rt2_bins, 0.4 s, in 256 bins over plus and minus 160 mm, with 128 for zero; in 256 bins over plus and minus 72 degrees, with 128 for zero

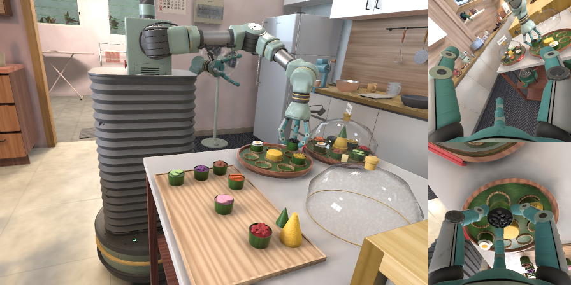R 510 -441 794, 0 0 -100, -64 -77 0, 43, tips 0 -28 147, 26 15 146, -26 15 147. L 434 28 998, 52 -85 -7, -85 -52 -11, 142, tips 0 82 147, 71 -41 147, -71 -41 147. Base. Camera -57 -1217 1110, 29 89 -35, 95 -30 5

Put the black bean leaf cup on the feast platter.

0 128 128 124 128 128 128 205 128 128 128 128 128 128 128 128 128 128 128 128 128 128 128 0 128 128 128 128 128 128 128 128 128 128 128 128
